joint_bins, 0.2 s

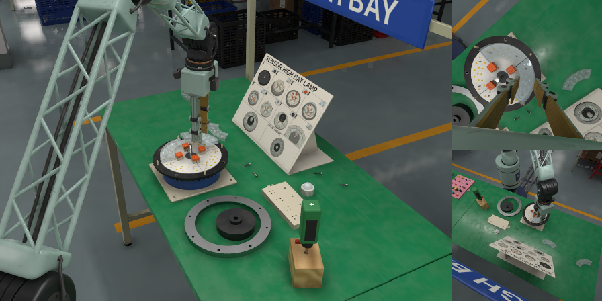R joints 44 42 86 3 52 -91, 658 -593 124, 2 3 -100, 71 -71 0, 42. Torso joints 34. Camera -592 -102 913, 76 -36 -54, -43 -90 -1

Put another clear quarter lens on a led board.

128 129 128 128 127 128 53 128
